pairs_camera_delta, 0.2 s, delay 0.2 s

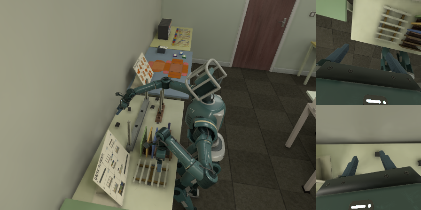R -333 49 1858, -57 69 45, -6 -58 81, 64. L 16 319 1256, -5 81 58, 15 -57 81, 110. Base. Camera 1342, 5 -81 -58

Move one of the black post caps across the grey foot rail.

R: position x=-22 y=+21 z=+63 rotation rx=+0.0 ry=+7.3 rz=+12.3 | L: position x=+0 y=+0 z=+0
